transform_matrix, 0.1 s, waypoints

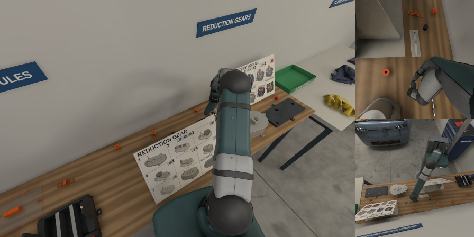R 539 -256 99, -41 -47 -78, 34 72 -61, 0, tips 18 35 106, 19 55 108, 6 45 63. Base. Head -17 50. Camera 14 150 853, 62 -19 -76, -29 -96 0
matrix: -0.847 0.343 -0.406 0.539 0.515 0.716 -0.471 -0.256 0.130 -0.608 -0.783 0.099; gripper: 0.000; thumb: 0.018 0.035 0.106; index: 0.019 0.055 0.108; middle: 0.006 0.045 0.063
base: 0.000 0.000 0.000
head: -0.298 0.870

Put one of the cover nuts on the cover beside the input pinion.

matrix: -0.676 0.566 -0.471 0.537 0.736 0.551 -0.394 -0.276 0.037 -0.613 -0.789 0.103; gripper: 0.001; thumb: 0.019 0.039 0.104; index: 0.020 0.051 0.106
base: 0.000 0.000 0.001
head: -0.292 0.870
